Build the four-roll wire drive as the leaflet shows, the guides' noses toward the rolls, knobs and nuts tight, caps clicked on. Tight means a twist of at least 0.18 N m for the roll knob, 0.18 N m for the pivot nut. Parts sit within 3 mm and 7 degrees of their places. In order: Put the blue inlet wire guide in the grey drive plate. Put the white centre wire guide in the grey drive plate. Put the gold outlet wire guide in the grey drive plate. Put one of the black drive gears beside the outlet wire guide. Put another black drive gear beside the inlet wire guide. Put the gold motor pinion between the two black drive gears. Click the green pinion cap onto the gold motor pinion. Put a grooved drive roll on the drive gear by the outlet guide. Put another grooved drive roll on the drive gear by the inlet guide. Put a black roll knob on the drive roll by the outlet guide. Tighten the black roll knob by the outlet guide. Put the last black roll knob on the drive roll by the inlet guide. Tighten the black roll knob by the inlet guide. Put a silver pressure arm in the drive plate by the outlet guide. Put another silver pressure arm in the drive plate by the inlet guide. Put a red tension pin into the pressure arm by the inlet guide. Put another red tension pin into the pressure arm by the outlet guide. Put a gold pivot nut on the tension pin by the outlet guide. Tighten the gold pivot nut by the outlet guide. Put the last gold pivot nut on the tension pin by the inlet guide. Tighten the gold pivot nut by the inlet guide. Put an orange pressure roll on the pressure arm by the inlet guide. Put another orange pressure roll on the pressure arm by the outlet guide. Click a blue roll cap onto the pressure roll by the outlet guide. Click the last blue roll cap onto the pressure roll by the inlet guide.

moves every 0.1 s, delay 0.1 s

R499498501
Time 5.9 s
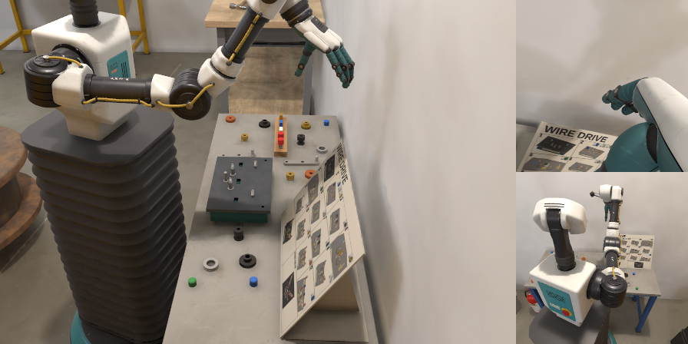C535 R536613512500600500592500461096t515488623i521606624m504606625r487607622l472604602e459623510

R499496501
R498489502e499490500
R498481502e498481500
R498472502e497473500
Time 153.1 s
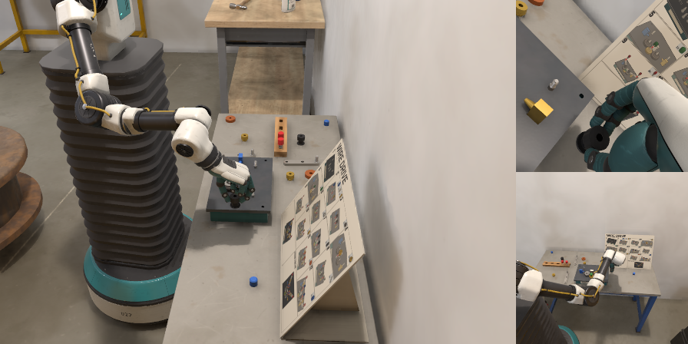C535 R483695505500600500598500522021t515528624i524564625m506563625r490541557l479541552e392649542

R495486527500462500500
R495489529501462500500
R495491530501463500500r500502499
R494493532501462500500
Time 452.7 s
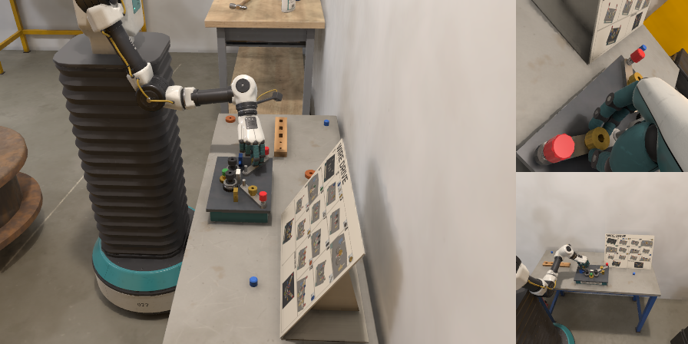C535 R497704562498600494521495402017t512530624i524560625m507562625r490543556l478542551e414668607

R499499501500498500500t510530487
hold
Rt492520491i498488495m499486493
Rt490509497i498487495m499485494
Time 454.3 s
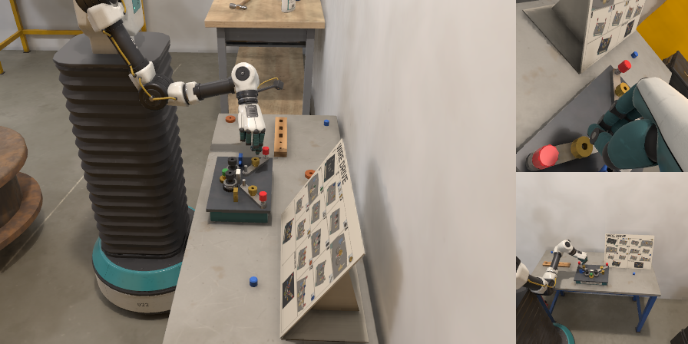C535 R497694562498600494521495402000t524551619i516555625m505539617r490543556l478542551e417667606

Rt491493505i506495500
Rt496503499i500493498m500499500r500500501l500501500
Rt498503499i499496499m500499500r500500498l501500498
R499499501502497499500t499499499i500500499m500503501
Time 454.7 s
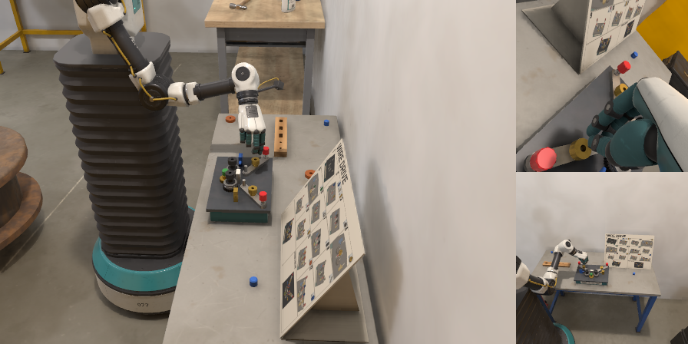C535 R497694561498600495521495402000t517543624i524553626m506548624r490540565l479539559e417667606

R498500501505493498500t498490500i501509500m501512501r500501500l501500500
R498501500505491498500t498482500i501515500m500516501r500500502l500500502
R498501501503490499500t499482501i500515500m500518501
R498502502501490500500t500489500
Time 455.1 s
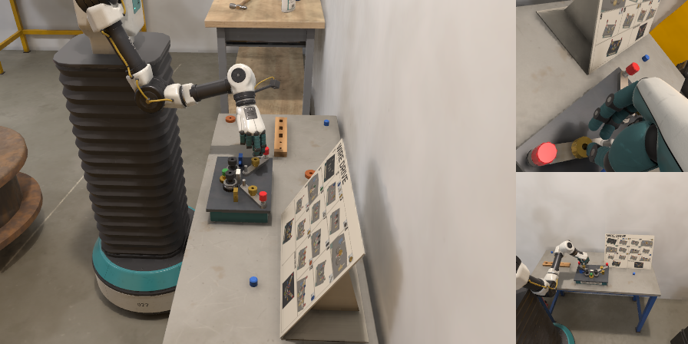C535 R497695561500600500530500405017t515531624i525564626m506562625r490540565l479539559e414668604

R498501502500490500500m500506500
R498501502500490500500
R499501502500489499500
R499501501500490499500
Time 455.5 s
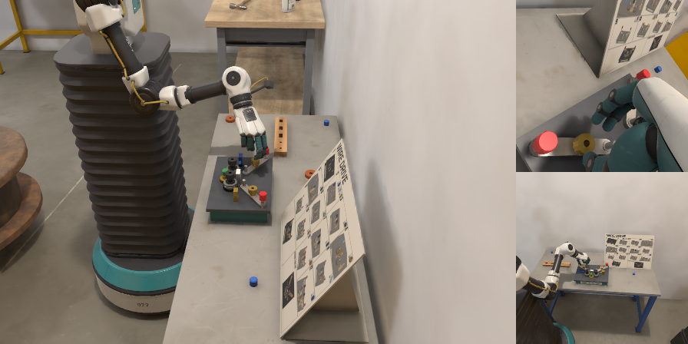C535 R496696562500600500543500410032t515524624i524570626m506571625r490540566l479539560e411669602

R498502501500490500500
R498502501500493500500
R499504501
R499506501
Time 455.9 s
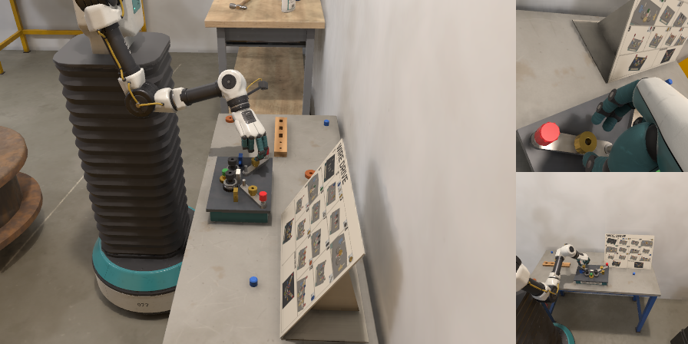C535 R496697562500600500554500416032t515523624i524570626m506571625r490540566l479539560e407670600

R500509502
R500509502
R499509501
R499507500
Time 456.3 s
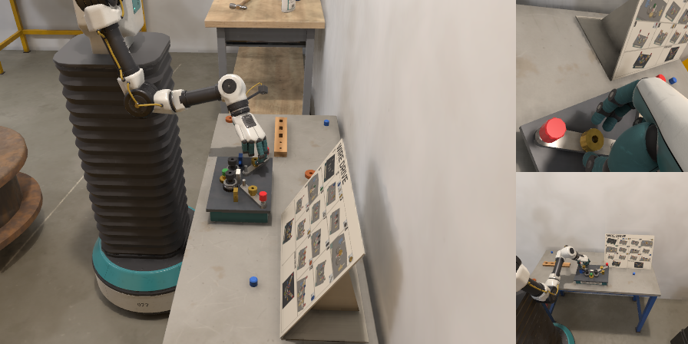C535 R496701562500600500554500416032t515523624i524570626m506571625r490540566l479539560e406670601

R500506501
R500503501
hold
hold
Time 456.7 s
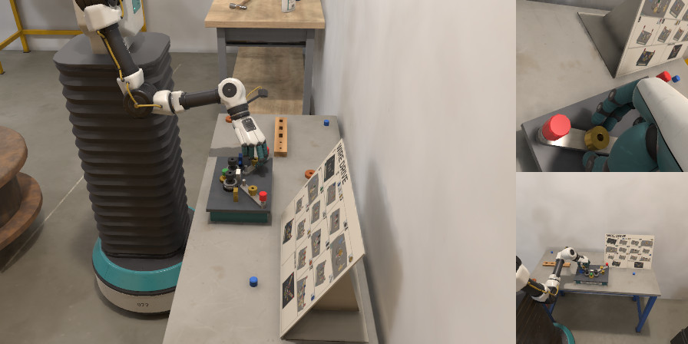C535 R496704562500600500554500416032t515523624i524570626m506571625r490540566l479539560e406671601

hold
hold
hold
R499497501
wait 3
Rt500505500i500494500m500495500
hold
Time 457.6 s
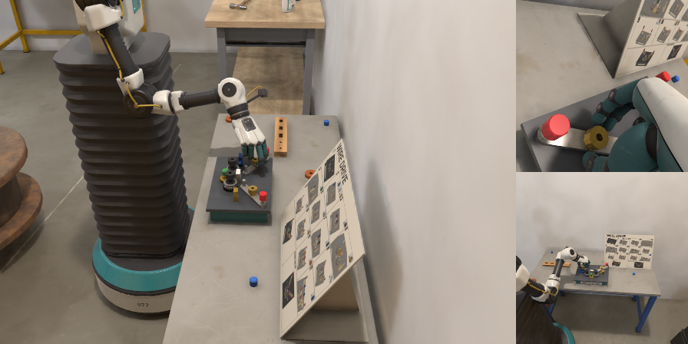C535 R496704562500600500554500416032t515524624i524570626m506570625r490540566l479539560e405671601

Ri500494500m500495500
Rt500504500i500494500m500495500
Ri500499500m500495500
Rt500501500i499497499m500499499
Rt501514496i498490497m500493497r500500499l500500499
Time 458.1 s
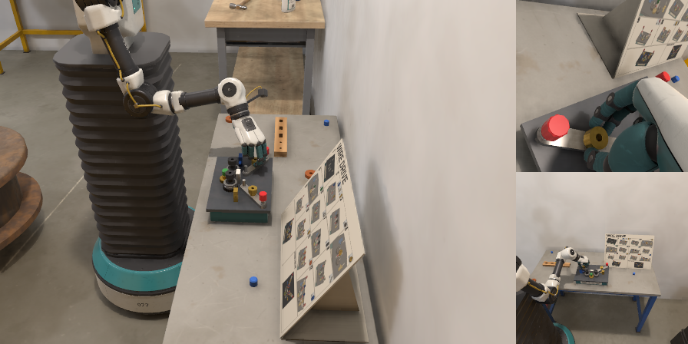C535 R496704562500600500554500416021t515528625i524564626m506564626r490540566l479539560e405671601

Rt502524491i497485495m500489494r500500497l500500497
Rt502525491i498485495m500488495l501500497
Ri498484495r500500497l501501497
Rr500500497l501501497
Rt503527489i496483494m499487494
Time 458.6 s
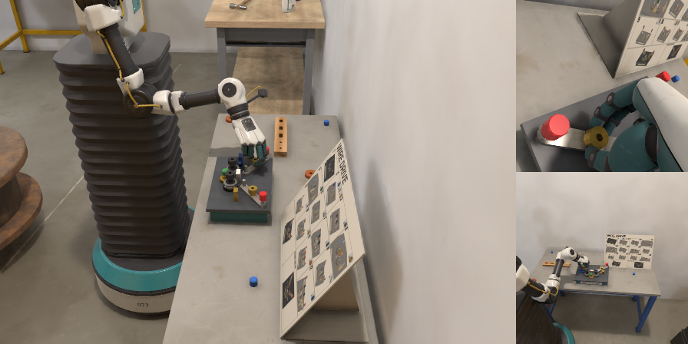C535 R496704562500600500554500416018t515530624i524563626m507563625r490540563l479539557e405671601

Rt503530487i496482493m499485493r500500497l500500498
Rt504534485i496480492m499484493l500500498
R500498501500502500500t503529488i497482493m499486494r500501497l500500498
R500498501500506500500t503526490i497483494m499488495l500501498
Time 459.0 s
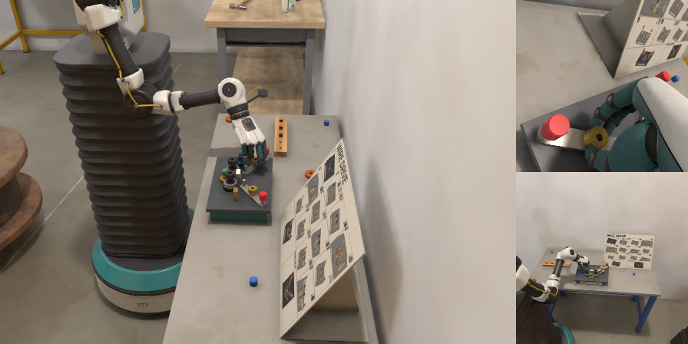C535 R496704562500600500553500415017t515531624i524563626m506562625r490540560l479540554e405671601

R500498501499508500500t503528488m499487494r500501498
R500498501499509500500t503524491i497485495m500490496r500501499
R499498501500510500500l500501499
R499498501500510500500r500501499
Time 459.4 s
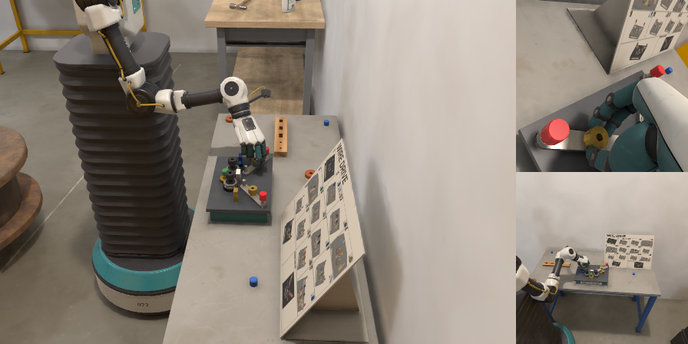C535 R496704562500600500545499411016t514531624i525562626m505562625r490541557l478541551e407670603

R500498501500510500500t505524491m500489495r499501499
R500498501500510500500t506527490i496484494m500488495r499502499
R499498501500510500500t508530487i495482493m500486493
R499498501500509500500t509534485i495481492m499484492
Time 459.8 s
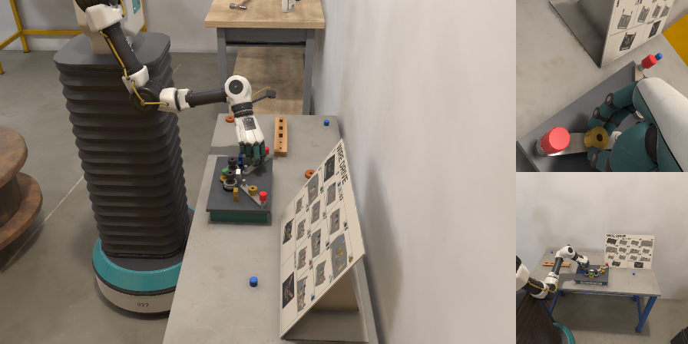C535 R496704562500600500532500405016t512531624i526561626m506562625r490542556l478542551e410669604

R499498500500509500500t510534485
R499498500500510500500
R498498500500508500500t513534484
hold
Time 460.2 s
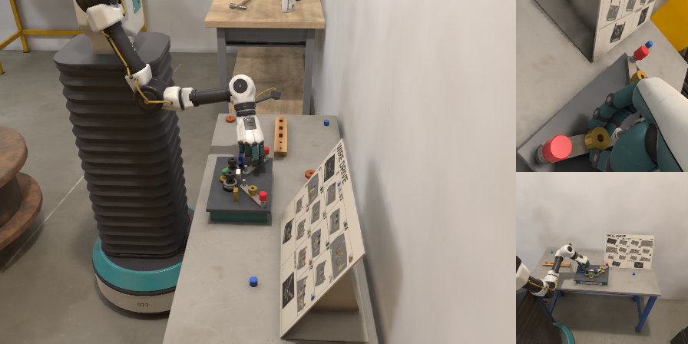C535 R497704562501600500520500402015t509531623i525561625m505562625r490543556l478542551e413668605

hold
Rt513530488i495483493m501486494
Rt506514496i498492498m501493498
Rt500499500i500501500m499500500
Rt500498500i500502500m499502500
R499498501t500496500i500504500m499505500
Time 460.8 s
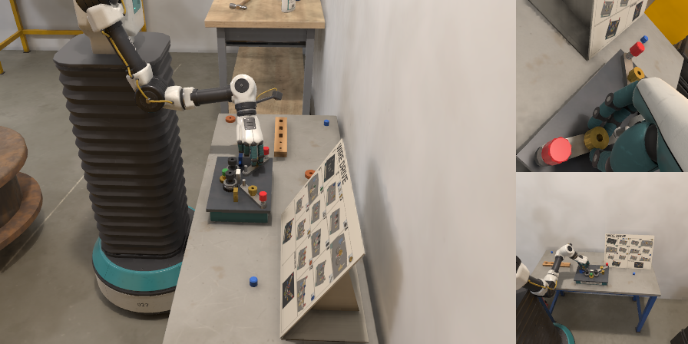C535 R496704562501600500517500401016t510531624i526562626m505562625r490543556l478542551e414668605

Rt502495500i500507499m501508500r500499502l500499501
Rt504495500i499506499m501505500r500498506l501498505
Rt504498501m502502500r500499504l500499504
Ri499501500r501497504l500499503
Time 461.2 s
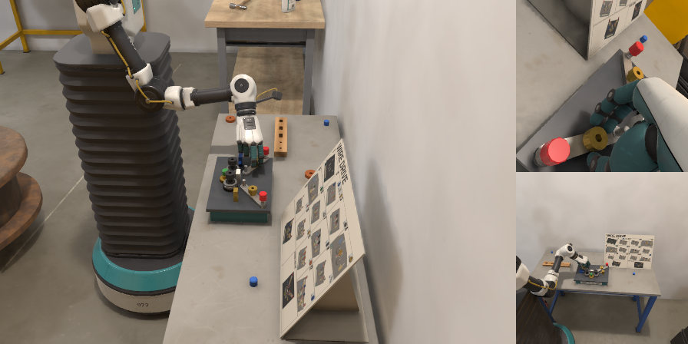C535 R496704562501600500517500401030t511524624i525569625m505569625r490542558l478540553e414668605

Rt502501500r500498504l501498503
hold
R499497501t501500500i499499500r500500502l501499502
Rr500500502l500500501
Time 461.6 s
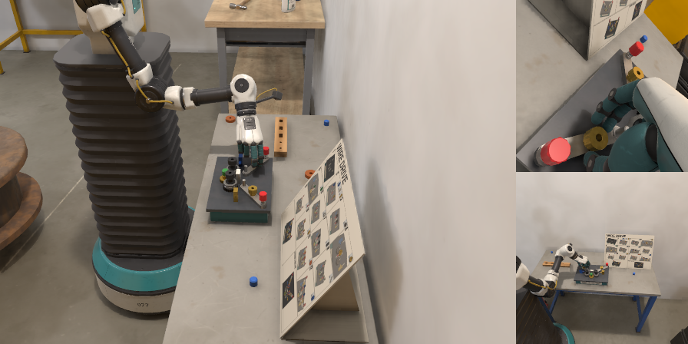C535 R496704562501600500517500401030t515525624i524570625m506569625r490539564l479538557e414668605

R500489501500500501500l500501501
R500478501r500501501
R499469503500491501500r500501501l500501501
R496469507500479500500
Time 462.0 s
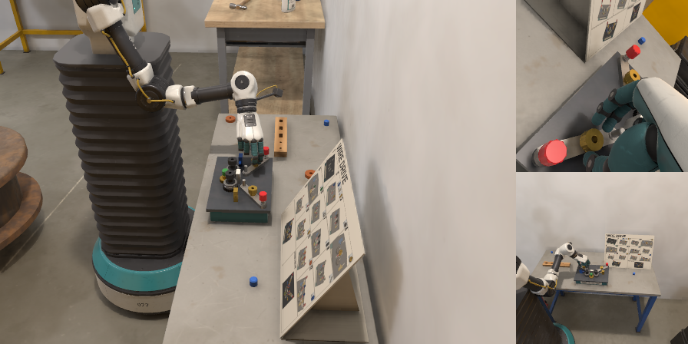C535 R496701562500600500517500401030t515524624i524569625m506569625r490539565l479539558e415667605

R493478513500469500500
R490490519500465500500
R489500521500463500500
R490504521500463500500
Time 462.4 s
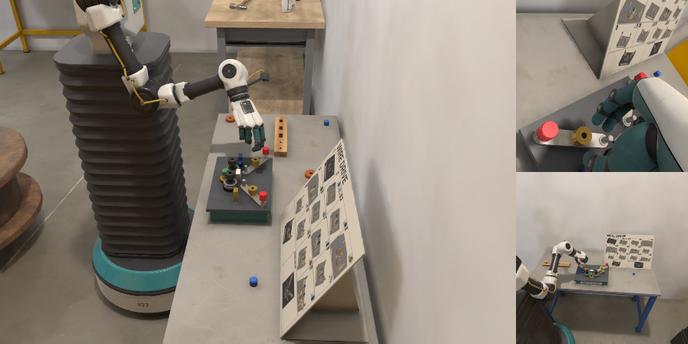C535 R495691565499600500546500411030t515524624i523569625m506569625r490540566l478539559e408670605

R490505519500463500500
R491505518501463500500
R491505518501462500500
R491505518501462500500
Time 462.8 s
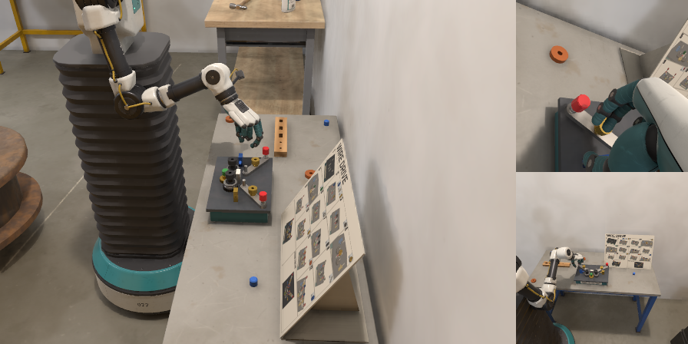C535 R490694574499600499587500451030t515524624i523569625m506569625r490540566l478539559e396673601

R491505518501463500500
R492505518501463500500
R492505518501463500500
R492505518501463500500
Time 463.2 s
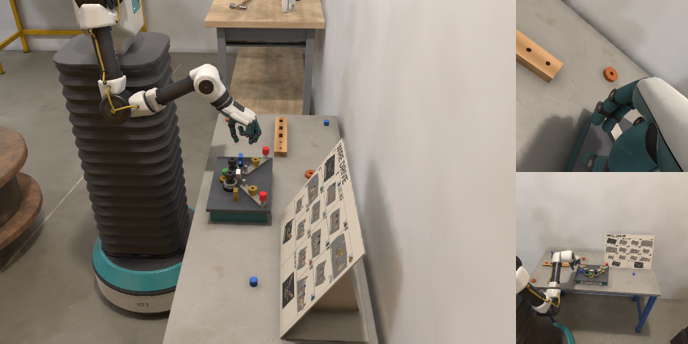C535 R487696581499600499600501501030t515524624i523569625m506569625r490540566l478539559e389672592

R492505518501462500500
R491506518501462500500
R491506518501463500500
R491506520501463501500
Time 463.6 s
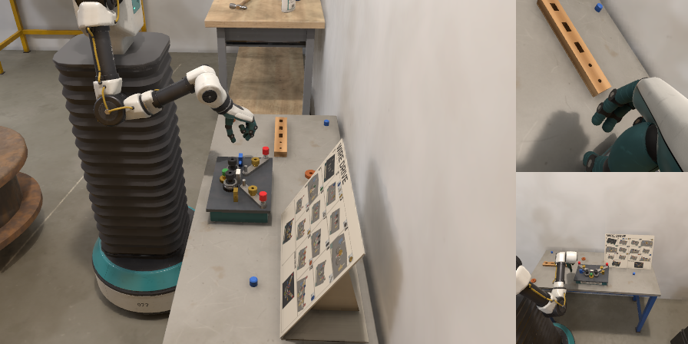C535 R483699588500600499586501551030t515524624i523569625m506569625r490540566l478539559e388670583

R491507521501463501500
R490508522501463501500
R491512520501469500500
R493516516500478500500
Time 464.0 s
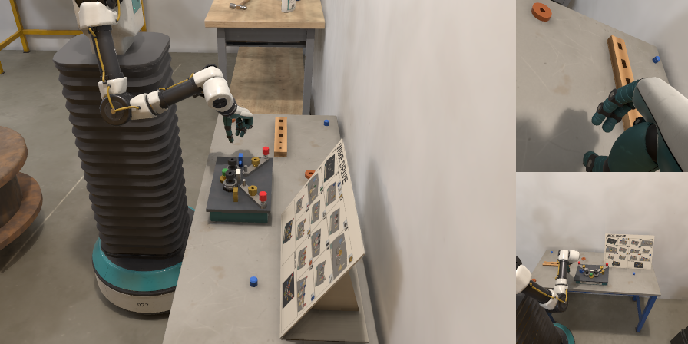C535 R480702595500600500555500583030t515524624i523569625m506569625r490540566l478539559e394669584

R495513510500488500500
hold
hold
R500499500500500501500
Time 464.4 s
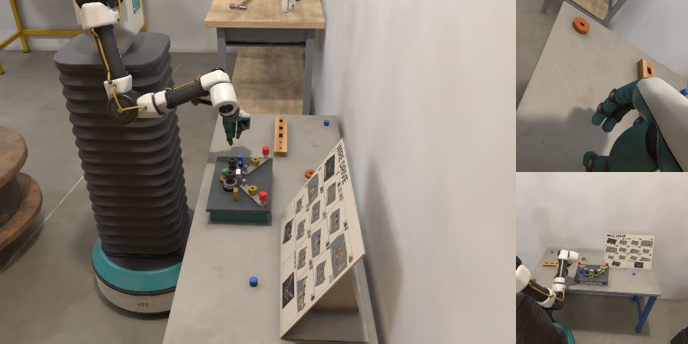C535 R478707600500600500531500595030t515524624i523569625m506569625r490540566l478539559e396670588

hold
hold
hold
hold
